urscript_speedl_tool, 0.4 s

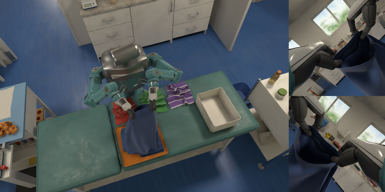R -145 1078 548, 31 86 -41, 51 -51 -69, 0, tips 20 45 122, 16 60 125, 4 53 123. L -20 1080 599, 2 86 -52, -4 52 86, 0, tips 21 -47 122, 20 -59 127, 4 -46 121. Base. Camera 2253, -6 84 54, 100 7 0

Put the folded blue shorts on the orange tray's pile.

speedl(in_tool([0.026, -0.077, -0.012, 0.08, -0.03, 0.05]), a=5) # right
rq_move(255) # right
set_thumb([0.000, 0.000, 0.000]) # right
set_index([0.000, 0.000, 0.000]) # right
set_middle([0.000, 0.000, 0.000]) # right
speedl(in_tool([0.015, 0.070, -0.010, -0.07, 0.03, 0.05]), a=5) # left
rq_move(255) # left
set_thumb([0.000, 0.000, 0.000]) # left
set_index([0.000, 0.000, 0.000]) # left
set_middle([0.000, 0.000, 0.000]) # left
set_base([0.000, 0.000, 0.000])
